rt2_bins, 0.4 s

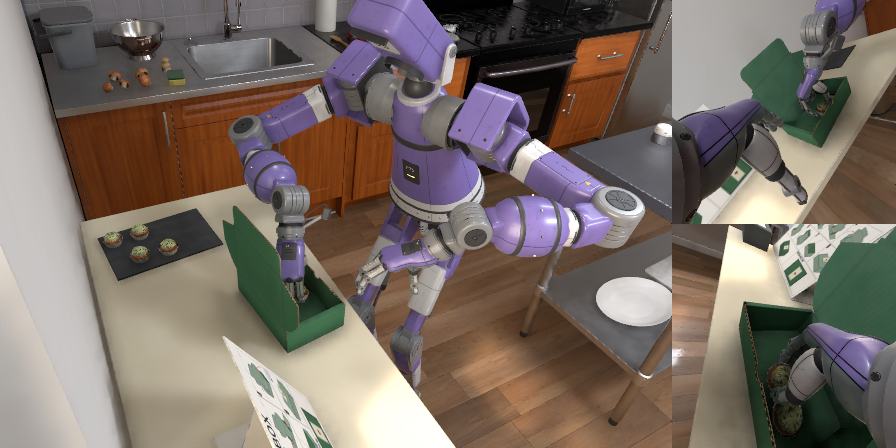R 462 -9 887, -12 3 -99, 80 59 -8, 35, tips 14 19 124, 24 68 125, 6 69 126, -10 43 56. L 417 201 1016, 11 -13 -99, -66 73 -17, 96, tips 15 12 123, 21 -104 125, 4 -106 126, -13 -106 122. Base. Camera 1111 615 1772, -62 -50 -60, -66 75 5

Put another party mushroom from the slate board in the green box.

0 128 128 121 128 128 128 201 128 128 128 128 128 128 128 128 128 128 128 128 128 128 128 128 128 128 0 128 128 128 128 128 128 128 128 128 128 128 128 128 128 128
